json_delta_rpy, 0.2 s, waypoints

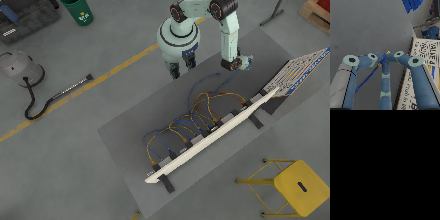R 444 235 916, 6 81 -58, 89 22 40, 10, tips 0 -14 145, 10 6 144, -11 9 146. Base. Camera 835 -601 2083, -35 14 -93, 55 83 -8

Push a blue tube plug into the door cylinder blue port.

{"arm": {"position": {"x": -11.7, "y": -17.6, "z": 3.0}, "rotation": {"roll": 0.0, "pitch": 0.0, "yaw": -0.5}, "grip": 0.05, "thumb": {"thumb_x": 0.0, "thumb_y": 1.9, "thumb_z": -0.9}, "index": {"index_x": -0.2, "index_y": 0.0, "index_z": 0.0}, "middle": {"middle_x": 2.0, "middle_y": -1.0, "middle_z": -1.0}}}
